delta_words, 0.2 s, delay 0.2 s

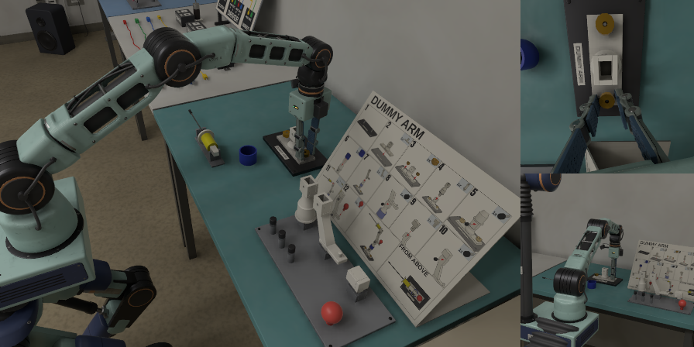R 128 669 914, 0 100 0, 78 0 62, 29. Base. Camera 716, 0 64 77, 100 0 0

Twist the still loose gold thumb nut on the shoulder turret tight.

R near 1 ccw 51 B500500500
